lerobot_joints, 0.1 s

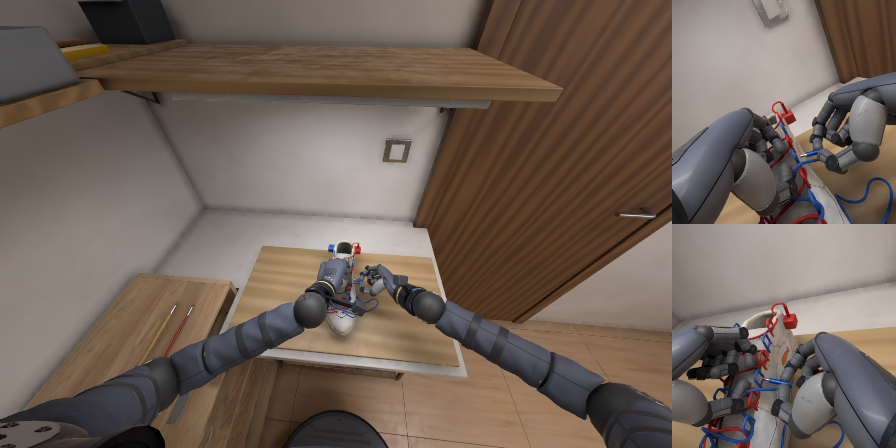R joints 28 41 -64 102 16 -20 99, 503 -33 948, 5 82 -57, 100 -8 -2, 0, tips 18 36 106, 19 54 108, 6 44 66, -10 41 60, -21 40 54. L joints 21 25 -59 110 -19 -56 72, 507 4 965, 38 -27 -88, -91 7 -41, 5, tips 17 -33 106, 18 -61 108, 6 -43 74, -10 -40 66, -21 -39 60. Torso joints 846. Base. Camera 132 7 1561, 71 6 -70, 8 -100 0
{"right_j1.pos": 27.6, "right_j2.pos": 41.2, "right_j3.pos": -63.8, "right_j4.pos": 101.6, "right_j5.pos": 16.0, "right_j6.pos": -20.3, "right_j7.pos": 98.9, "right_grip.pos": 0, "right_thumb_x.pos": 17.8, "right_thumb_y.pos": 36.3, "right_thumb_z.pos": 105.8, "right_index_x.pos": 18.9, "right_index_y.pos": 53.5, "right_index_z.pos": 107.9, "right_middle_x.pos": 6.4, "right_middle_y.pos": 43.6, "right_middle_z.pos": 66.3, "right_ring_x.pos": -9.8, "right_ring_y.pos": 40.8, "right_ring_z.pos": 59.7, "right_little_x.pos": -21.2, "right_little_y.pos": 40.2, "right_little_z.pos": 54.1, "left_j1.pos": 20.5, "left_j2.pos": 24.8, "left_j3.pos": -59.0, "left_j4.pos": 110.1, "left_j5.pos": -18.6, "left_j6.pos": -56.2, "left_j7.pos": 71.8, "left_grip.pos": 5, "left_thumb_x.pos": 17.4, "left_thumb_y.pos": -32.7, "left_thumb_z.pos": 106.1, "left_index_x.pos": 18.1, "left_index_y.pos": -61.5, "left_index_z.pos": 108.1, "left_middle_x.pos": 6.2, "left_middle_y.pos": -43.5, "left_middle_z.pos": 74.0, "left_ring_x.pos": -9.8, "left_ring_y.pos": -39.8, "left_ring_z.pos": 65.6, "left_little_x.pos": -21.5, "left_little_y.pos": -38.8, "left_little_z.pos": 59.5, "t1.pos": 846.1, "forward.pos": 0.0, "left.pos": 0.0, "turn_left.pos": 0.0}

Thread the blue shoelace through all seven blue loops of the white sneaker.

{"right_j1.pos": 27.4, "right_j2.pos": 41.1, "right_j3.pos": -63.7, "right_j4.pos": 101.5, "right_j5.pos": 16.1, "right_j6.pos": -19.9, "right_j7.pos": 99.1, "right_grip.pos": 0, "right_thumb_x.pos": 17.8, "right_thumb_y.pos": 37.9, "right_thumb_z.pos": 105.0, "right_index_x.pos": 19.2, "right_index_y.pos": 51.3, "right_index_z.pos": 106.5, "right_middle_x.pos": 6.3, "right_middle_y.pos": 43.6, "right_middle_z.pos": 66.8, "right_ring_x.pos": -9.9, "right_ring_y.pos": 40.5, "right_ring_z.pos": 60.1, "right_little_x.pos": -20.7, "right_little_y.pos": 40.2, "right_little_z.pos": 54.1, "left_j1.pos": 20.5, "left_j2.pos": 24.9, "left_j3.pos": -59.0, "left_j4.pos": 110.1, "left_j5.pos": -18.6, "left_j6.pos": -56.2, "left_j7.pos": 71.8, "left_grip.pos": 6, "left_thumb_x.pos": 17.4, "left_thumb_y.pos": -32.6, "left_thumb_z.pos": 106.1, "left_index_x.pos": 18.1, "left_index_y.pos": -61.3, "left_index_z.pos": 108.0, "left_middle_x.pos": 6.1, "left_middle_y.pos": -43.6, "left_middle_z.pos": 74.2, "left_ring_x.pos": -9.8, "left_ring_y.pos": -39.8, "left_ring_z.pos": 65.6, "left_little_x.pos": -21.1, "left_little_y.pos": -39.0, "left_little_z.pos": 58.8, "t1.pos": 846.1, "forward.pos": 0.0, "left.pos": 0.0, "turn_left.pos": 0.0}
